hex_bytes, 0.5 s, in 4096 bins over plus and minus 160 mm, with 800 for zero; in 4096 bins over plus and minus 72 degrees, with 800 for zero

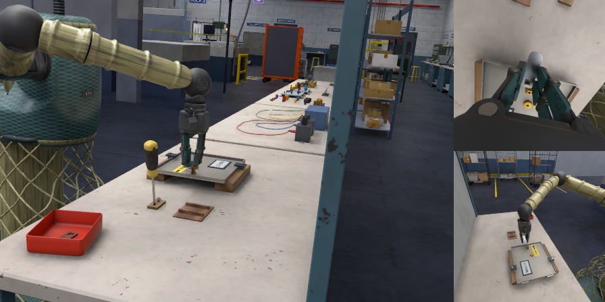R -80 369 1351, 0 100 -1, -96 0 27, 23. Camera 466, 2 24 97, 100 -7 0

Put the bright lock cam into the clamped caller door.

6C188A82E8058067F2FF0
